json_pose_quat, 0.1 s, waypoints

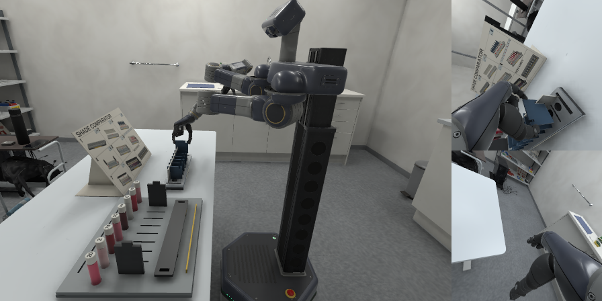R 222 -672 265, 0 0 -100, 77 -64 0, 96, tips 15 -12 123, 21 106 124, 4 106 125, -13 107 122, -28 104 102. L 473 -187 120, 0 42 -91, -100 -1 0, 39, tips 17 -9 125, 15 -83 126, 6 -45 63, -10 -43 56, -22 -41 51. Base. Camera 288 955 550, -3 -92 -38, -100 2 4
{"right": {"position": [0.222, -0.672, 0.265], "rotation": [0.000, 0.907, 0.422, 0.001], "gripper": 0.096, "thumb": [0.015, -0.012, 0.123], "index": [0.021, 0.106, 0.124], "middle": [0.004, 0.106, 0.125], "ring": [-0.013, 0.107, 0.122], "little": [-0.028, 0.104, 0.102]}, "left": {"position": [0.473, -0.187, 0.120], "rotation": [0.153, -0.693, 0.688, 0.152], "gripper": 0.039, "thumb": [0.017, -0.009, 0.125], "index": [0.015, -0.083, 0.126], "middle": [0.006, -0.045, 0.063], "ring": [-0.010, -0.043, 0.056], "little": [-0.022, -0.041, 0.051]}, "base": [0.000, 0.000, 0.000]}

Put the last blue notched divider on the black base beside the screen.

{"right": {"position": [0.222, -0.671, 0.265]}, "left": {"position": [0.473, -0.188, 0.119], "rotation": [0.156, -0.692, 0.687, 0.156], "gripper": 0.024, "thumb": [0.018, -0.030, 0.123], "index": [0.017, -0.064, 0.124], "ring": [-0.010, -0.042, 0.056], "little": [-0.021, -0.041, 0.051]}, "base": [0.001, -0.001, 0.000]}
